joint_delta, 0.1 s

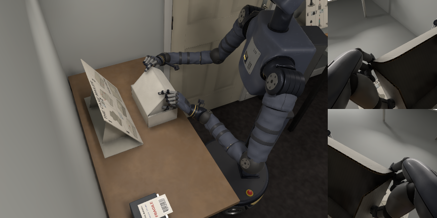R joints 14 19 -3 76 135 -64 -113, 575 -158 156, 59 77 -24, 1 29 96, 37, tips 13 11 124, 16 81 125, 6 44 67, -10 40 59, -21 40 53. L joints 15 31 -66 108 -96 -55 103, 497 38 155, 96 -16 -24, -21 21 -96, 43, tips 12 -7 124, 15 -87 126, 7 -44 70, -10 -40 62, -22 -39 57. Torso joints 788. Base. Camera 537 889 1068, -4 -66 -75, -100 4 1

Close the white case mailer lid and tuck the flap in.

R501498500499500500500497t502504500i500497500m500500501r500501501l500500501 L500499500498498499503507t503504500i500495500m500500501r500500501l500500500 B500500500
